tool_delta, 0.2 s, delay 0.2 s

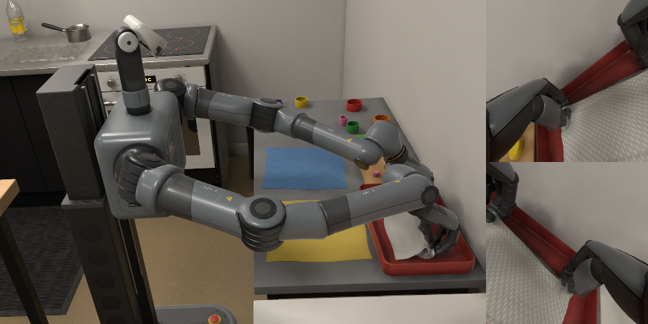R 418 798 899, -1 100 -1, 100 1 -3, 0, tips 15 40 122, 23 47 124, 6 50 126, -13 47 121. L 424 796 1080, -1 100 0, -100 -1 2, 0, tips 19 -52 118, 25 -65 126, 6 -63 123, -13 -57 121. Base. Camera 829, -3 51 86, 100 7 0

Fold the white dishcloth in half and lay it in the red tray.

R500510501499500500500t508532482i498478488m500486492r500500500 L500490500500500500500t504480488i498527489m500508497r500500500 B500500500
